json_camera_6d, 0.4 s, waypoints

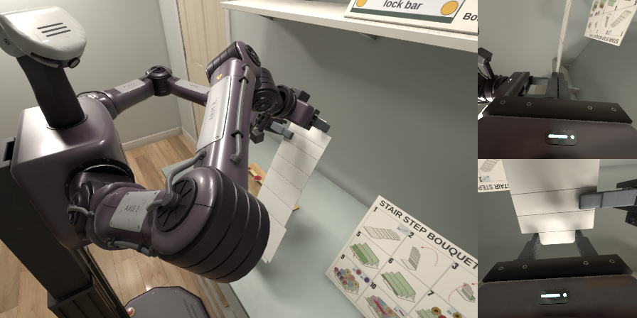R 183 -93 646, 70 19 68, -54 -48 69, 64. L 137 -65 700, 55 47 -69, 73 13 67, 1. Base. Camera 787, -4 -81 -59
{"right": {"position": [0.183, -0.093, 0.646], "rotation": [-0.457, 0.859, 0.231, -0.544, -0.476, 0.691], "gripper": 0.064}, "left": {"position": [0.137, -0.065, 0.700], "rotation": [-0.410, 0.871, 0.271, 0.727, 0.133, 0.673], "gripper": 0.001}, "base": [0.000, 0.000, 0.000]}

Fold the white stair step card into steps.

{"right": {"position": [0.118, -0.135, 0.702], "rotation": [-0.412, 0.876, 0.251, -0.581, -0.464, 0.669], "gripper": 0.055}, "left": {"position": [0.079, -0.106, 0.763], "rotation": [-0.285, 0.886, 0.365, 0.764, -0.020, 0.645], "gripper": 0.000}, "base": [0.000, 0.000, 0.000]}
